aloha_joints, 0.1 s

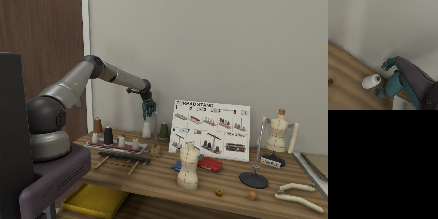R joints -8 69 -40 49 59 40 -35, 808 -60 138, -1 0 -100, 100 1 -1, 64, tips 15 7 124, 23 86 125, 6 86 125, -10 40 66, -21 39 60. Torso joints 711. Base. Camera -409 -461 507, 94 23 -24, 24 -97 5
[-0.148, 1.202, -0.695, 0.849, 1.036, 0.694, -0.603, 0.67, 0.015, 0.007, 0.124, 0.023, 0.086, 0.125, 0.006, 0.086, 0.125, -0.010, 0.040, 0.066, -0.021, 0.039, 0.060, 0.711, 0.000, 0.000, 0.000]

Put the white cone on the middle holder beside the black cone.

[-0.139, 1.216, -0.695, 0.826, 1.036, 0.692, -0.594, 0.67, 0.015, 0.007, 0.124, 0.023, 0.087, 0.125, 0.006, 0.086, 0.125, -0.010, 0.041, 0.065, -0.021, 0.039, 0.060, 0.711, 0.000, 0.000, 0.000]
